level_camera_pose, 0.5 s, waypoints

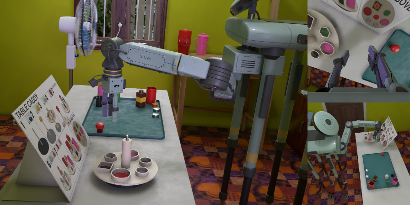R -124 453 1192, 0 100 0, -48 0 88, 53. Base. Camera 1401, 2 31 95, 100 -7 0
R469613548500600500452500588053 B500500500

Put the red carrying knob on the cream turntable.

R460619571500600500423500564053
